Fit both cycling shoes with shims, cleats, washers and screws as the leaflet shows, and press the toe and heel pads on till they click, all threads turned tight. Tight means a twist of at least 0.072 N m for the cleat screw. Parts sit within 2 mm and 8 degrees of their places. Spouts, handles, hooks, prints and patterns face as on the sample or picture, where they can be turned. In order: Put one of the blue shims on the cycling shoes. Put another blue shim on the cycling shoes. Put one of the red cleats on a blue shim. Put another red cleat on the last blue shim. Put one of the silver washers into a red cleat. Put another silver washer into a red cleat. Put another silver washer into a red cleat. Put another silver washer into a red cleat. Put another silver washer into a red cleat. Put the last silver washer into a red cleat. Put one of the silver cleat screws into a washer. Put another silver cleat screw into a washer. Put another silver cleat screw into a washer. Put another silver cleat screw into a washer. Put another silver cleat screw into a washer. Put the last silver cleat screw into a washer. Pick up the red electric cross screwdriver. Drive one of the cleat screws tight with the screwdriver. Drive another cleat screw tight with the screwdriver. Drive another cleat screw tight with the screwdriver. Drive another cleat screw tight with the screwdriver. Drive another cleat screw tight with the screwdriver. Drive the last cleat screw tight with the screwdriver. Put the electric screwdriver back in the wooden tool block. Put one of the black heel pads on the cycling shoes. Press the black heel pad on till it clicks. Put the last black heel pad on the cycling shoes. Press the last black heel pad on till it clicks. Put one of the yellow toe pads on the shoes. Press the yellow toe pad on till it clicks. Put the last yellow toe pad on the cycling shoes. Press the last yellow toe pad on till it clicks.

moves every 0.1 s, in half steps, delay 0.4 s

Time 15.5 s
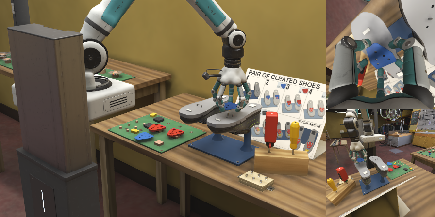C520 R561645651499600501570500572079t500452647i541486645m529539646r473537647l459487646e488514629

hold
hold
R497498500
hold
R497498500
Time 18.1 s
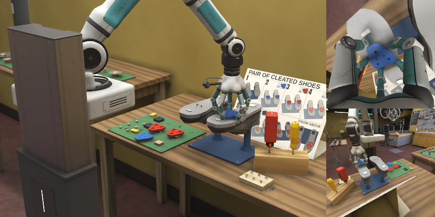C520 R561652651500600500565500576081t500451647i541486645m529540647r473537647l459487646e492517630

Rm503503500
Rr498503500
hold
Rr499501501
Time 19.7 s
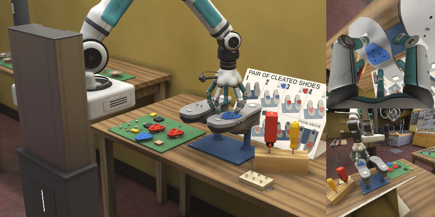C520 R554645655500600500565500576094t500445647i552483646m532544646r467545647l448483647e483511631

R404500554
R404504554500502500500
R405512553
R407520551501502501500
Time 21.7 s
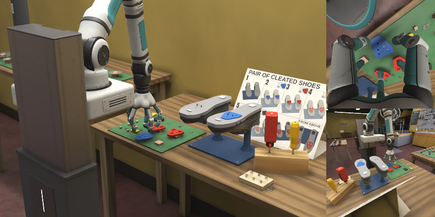C520 R476686701500600500569500572094t500445647i552483646m532544646r468545647l448483647e464525674

hold
hold
hold
R501498496
hold
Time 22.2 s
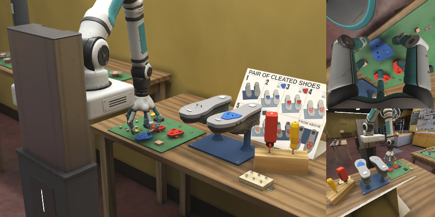C520 R476688701500600500569500572094t500445647i552483646m532544646r468545647l448483647e465527675

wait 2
R501508499
R503520500
R503530500
R501534499
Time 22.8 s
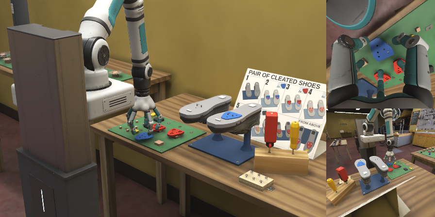C520 R476688701500600500569500572094t500445647i552483646m532544646r468545647l448483647e465527675

R500528497
R500518497
R500508497
hold
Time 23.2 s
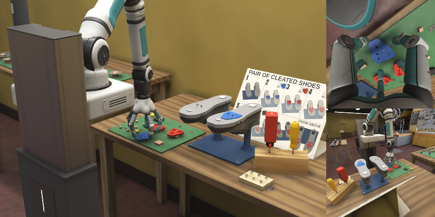C520 R476692701500600500569500572094t500445647i552483646m532544646r468545647l448483647e466531677

hold
Rt500502500i498501500m499499500r501498500l502500500
Rt500505500i495502500m497496500r503496500l505501500
Rt500509500i492503500m495493500r505493500l508502500
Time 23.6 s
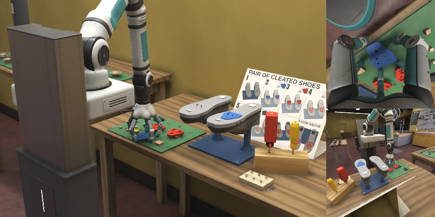C520 R477697701500600500569500572094t500445647i552483646m532544646r468545647l448483647e467535680

Rt500505500i495501500m497495500r503496500l505502500
Rt500506500i495501500m497496500r503496500l505502500
Rt500502499i499500500m499499500r501499499l501501499
Rt500504499i497501499m497496499r503496499l504501499
Rr502497499
Rt500504499i497501499m497495499
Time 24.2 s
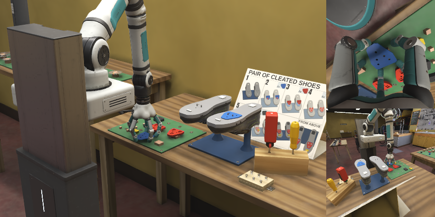C520 R477697701500600500569500572082t500452647i546485646m529540647r471540647l454485647e467535680

Ri498501500l502501500
hold
hold
R500486497
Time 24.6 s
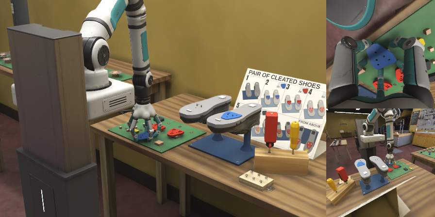C520 R477697701500600500569500572079t500452647i542486646m528540646r473538646l458486646e467535680

R501470496
R510444493
R523422489500502500500m499495499
R537408483
R547404479
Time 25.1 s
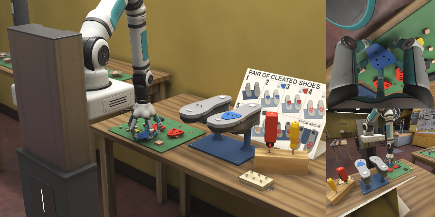C520 R477695701500600500569500572079t500452647i542486646m528540646r473538646l459487646e467534680

R555404476
R559408474
R564412473
R568416472
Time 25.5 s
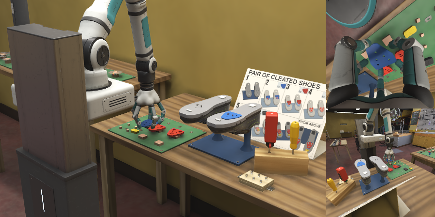C520 R484676698500600500570500572079t500452647i542486646m529539646r473538646l459487646e466518665

R575422467
R581432464
R588446463
R595462462
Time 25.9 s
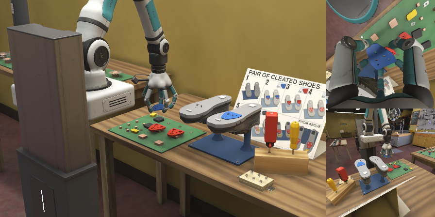C520 R495659694500600501570500572079t500452647i542486646m529539646r473538646l459487646e465510652

R599480457
R596496457
R578506467
R555512476
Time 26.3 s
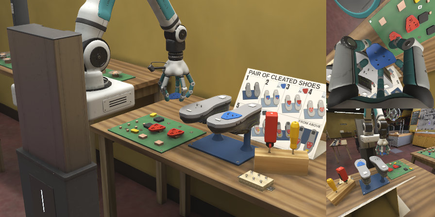C520 R513646687500600500569500572079t500452647i542486646m529539646r473538646l459487646e465506641

R528512486
R511508494
hold
R499500499r500497500
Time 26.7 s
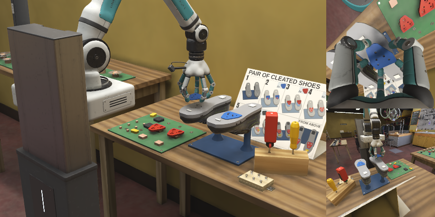C520 R533646678499600500569500572079t500452647i542486646m529539646r473538646l459487646e475509639

hold
hold
hold
hold
hold
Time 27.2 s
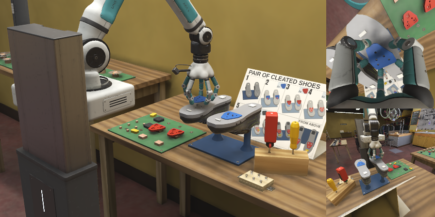C520 R534647678500600500570500572079t500452647i542486646m529539646r473538646l459487646e476510639

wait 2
R497502497500494500500
R496508499500488500500
R496514499500490500500
R499518499
R500518497
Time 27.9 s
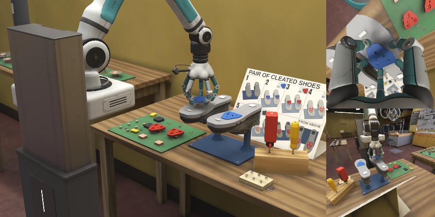C520 R534647678500600500568500573079t500452647i542486646m529539646r472537646l459487646e476510639

R500516497t500504500m499497500r501499500
Rt500501500m500499500r500499500
Rt500499500m500501500r499500500
Ri501500500m500501500r499501500l499500500
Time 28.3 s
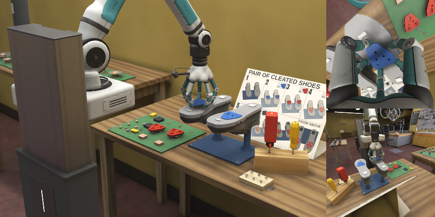C520 R534651678500600500565500576079t500452647i542486646m529539646r472537646l459487646e478511640

Rt500499500i502499500m501501500l498499500
Rm501501500r499502500
Rt500497500i504499500m503503500r497504500l496499500
Rm503503500r497504500
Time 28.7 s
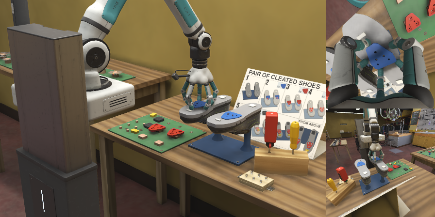C520 R534652678500600500565500576081t500450647i542486646m529540646r472538646l459487646e479512641

Rm503503500r497504500
Rm502503500
hold
Rr498502501
Rm501501500r499501501
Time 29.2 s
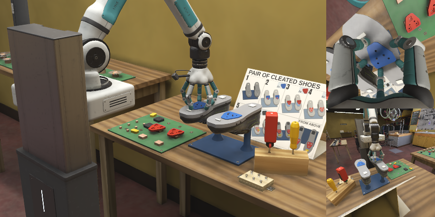C520 R534652678500600500565500576086t500448647i545485646m531542646r470540646l456486646e479512641

Rm500499500
Rm499498500
R500498497i501499500r499501500l499499500
R500488497
R496478501m499499500
R476472516i503499501l496499501
R451474530i503499501m499500501r501500500
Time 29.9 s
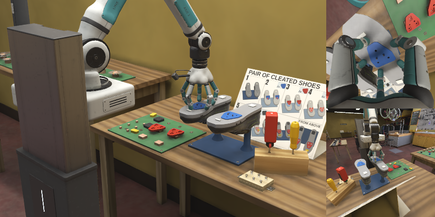C520 R534652678500600500565500576090t500447647i546485646m532543646r469542647l455486646e479512641

R429482545i503499501
R418494557500498500500m500501500l498499500
R417510564
R424528562501498501500i501500500
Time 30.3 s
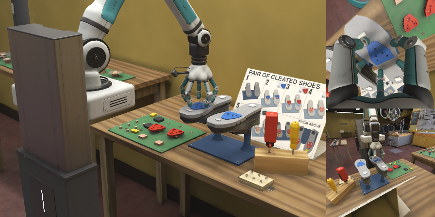C520 R530648680500600500565500576090t500447647i548484646m531542646r468543647l452485647e474509640

R444554560501498501500
R466576554501498501500
R490590544501498501500
R506596534501498501500
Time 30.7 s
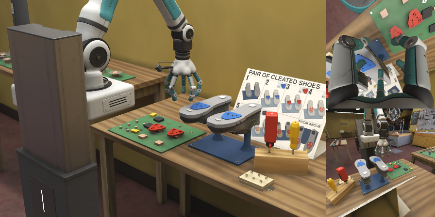C520 R516647691501600500564500576090t500447647i550484647m531543647r469543647l450484647e468508644

R511600525503498500500
R509596520
R506576511501498499500
R504554504
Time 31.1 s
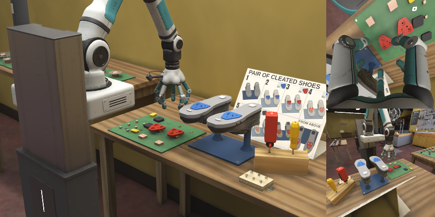C520 R508665704500600499563501577090t500447647i550484647m531543646r469543647l450484647e474520661

R501530499
R500514497
R501504499
hold
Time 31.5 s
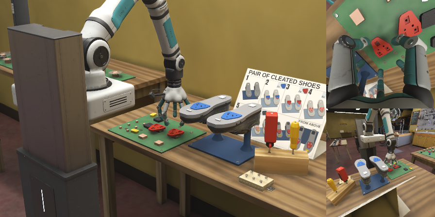C520 R510684709500600500562500578090t500447647i550484647m531543646r469543647l450484647e481532670

hold
hold
R500508497
R500520500
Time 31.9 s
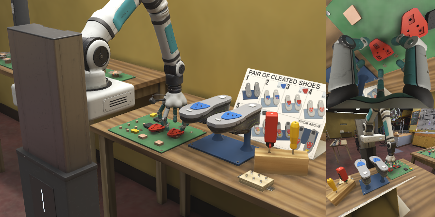C520 R510687709500600500562500578090t500447647i550484647m531543646r469543647l450484647e481534671

R500530500
R501532499
R501528499
R500518497
R500508497
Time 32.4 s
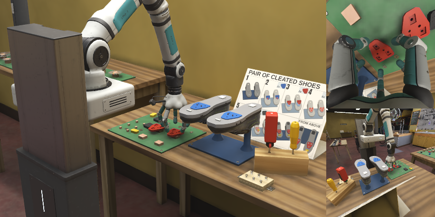C520 R510689709500600500562500578090t500447647i550484647m531543646r469543647l450484647e482536672

hold
hold
Rt500502500i498501500m499499500r501498500l502501500
Rt500506500i495502500m497496500r503496500l505502500
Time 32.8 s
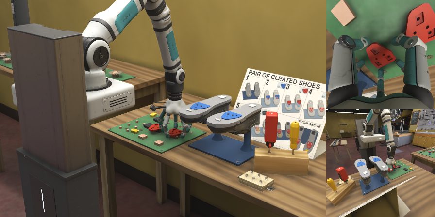C520 R510696709500600500562500578090t500447647i550484647m531543646r469543647l450484647e484540675

Rt500509500i492503500m495493500r505493500l508503500
Ri490503500m494491500r506491500l510503500
Rt500506500i495502500m497496500r503496500l505502500
Rt500501500i495502500m500501500r500500499l505502500
Rt500506498i496501498m498497499r503496498l504501498
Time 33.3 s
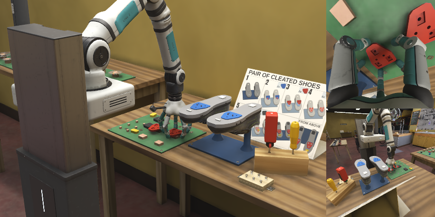C520 R510696709500600500562500578084t500451647i547485647m530541646r470541647l452485647e484541675

Rt500509497i491503497m494491497r507490497l509503497
Rt500512497i488504496m491486496r509486496l512504496
hold
Rt500512497i494502499m494489498r507488497
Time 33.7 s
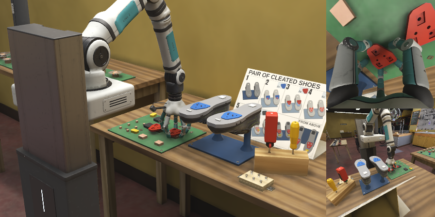C520 R510696709500600500562500578077t500454647i540487647m527538647r473538647l460487647e484541675

Ri495501499m496490498r506488497l503501499
hold
R500496497
R500486497
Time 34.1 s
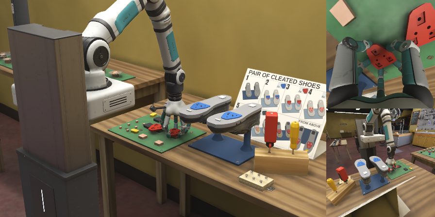C520 R510696709500600500562500578072t500455647i533489644m524535646r475536646l468490644e484541675

R500472497
R499444499
R499420499i495502498m496489497r505488497
R501402499500502500500
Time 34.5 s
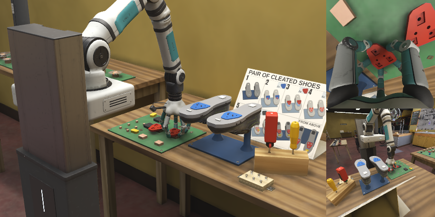C520 R510695709500600500562500578072t500455647i533489645m524535646r475536646l468490644e484540674

R500396497499504501500
R501392496
R504394493500502500500m497489497r504488497l503501499
R517400480500504500500
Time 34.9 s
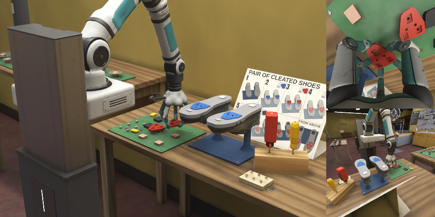C520 R510683709501600500562499578072t500455647i533489645m525535646r475535646l468490644e481532670

R530408465
R547426448499504501500
R558446433
R566464425500504500500
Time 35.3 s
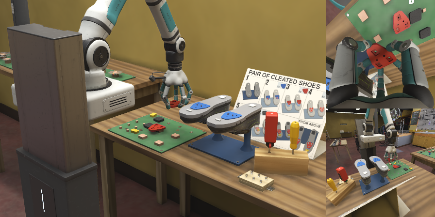C520 R511658707501600500564499577072t500454647i533489645m525535646r474535646l468489644e472516657

R568476421
R570486421500504500500
R572492419
R570496418m498489497r504488497l503500499
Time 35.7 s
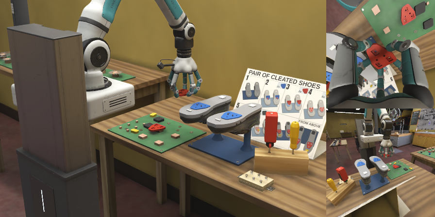C520 R521646697500600500566500575072t500454647i533489645m525535646r474535646l468489644e471510648

R569498419499504499500
R569500419
R570502421499504499500
R568504421
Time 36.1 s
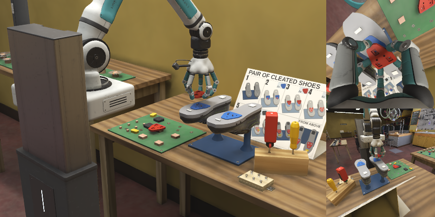C520 R536643680499600501568500574072t500454647i533489645m525535646r474535646l468489644e475509640

R563504425
R551506440
R534508460
R518508479
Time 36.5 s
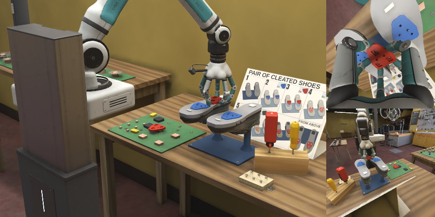C520 R551644663500600500570500572072t500454647i533489645m525535646r474535646l468489644e482511634

R507506490
Ri494502498m498489498r503488498l503502499
R499498499
hold
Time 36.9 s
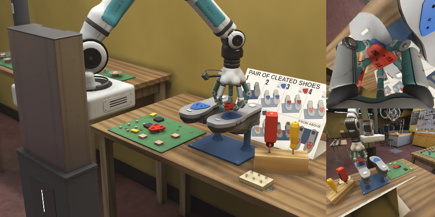C520 R561646651500600500570500572072t500454647i533489645m525535646r474535646l468489644e489515629

hold
hold
hold
R497498500
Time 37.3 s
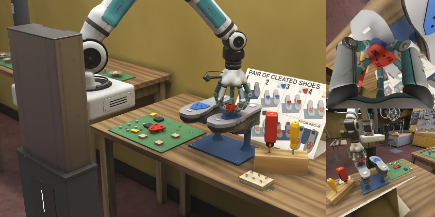C520 R562646651500600500570500572072t500454647i533488645m525535646r473535647l468489644e489515629

hold
R497498500
hold
hold
Ri494501498r504488497l504500499
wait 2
R499508499500502500500
R499516499500504500500
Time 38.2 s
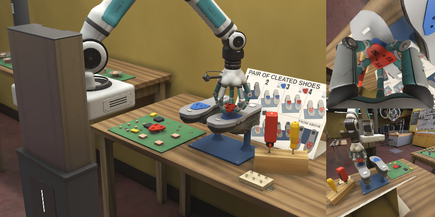C520 R561646651500600500570500572072t500454647i533488645m525535646r474535647l468489644e489515629

R499520499
R497518497
R497516497
R499512499t500510498i496502498m498492498r503491498l503501499
R499506499t500503499i499501499m500497499r501497499l501500499
R499502499t500499500i501500500m501500500r500501500l499500500
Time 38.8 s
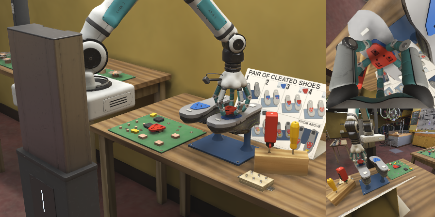C520 R561650651500600500571500571072t500454647i533488645m525535646r474535647l468489644e491517630

Rm501501500r499501500
Rl499500500
Rt500499500i501500500m501501500r499501500l499499500
Rt500497500i503499500m502502500r497503500l497499500
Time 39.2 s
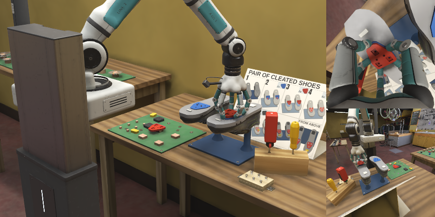C520 R561652651500600500571500570074t500453647i534488645m526535646r474535647l468488644e492517630

Rt500494500i510497501m505506500r495506500l491497501
Rt500494499i512497501m505507500r495507500l487497502
Rm505507500r496506500l488497502
Rt500501500i506499501r497505501
hold
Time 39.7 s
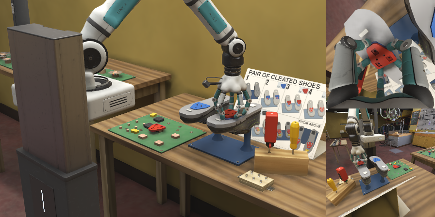C520 R561652651500600500571500571078t500450647i536487645m527537646r472537646l466488644e492517630

Rt500503501m501502501r499502501
Rt500502500m499498500l499500500
Ri502500500m498497500r500501500
R499498499t500499499i504499500m499498500r499503500l497499500
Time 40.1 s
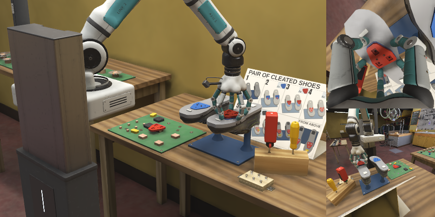C520 R561652651500600500571500570091t500447646i547485646m532543646r469542646l453484646e492517630

R499488499t500498500
R496476501m500501500
R479464518i501500500r501499500
R458460540r501498500
R437468561
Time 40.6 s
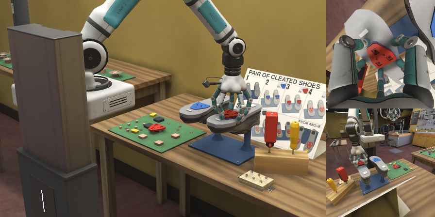C520 R561652651500600500571500570090t500448646i550484646m531542646r468544647l451484646e492517630

R424480571501498501500i499500500
R418490577
R420494578500498500500
R420498578500496500500
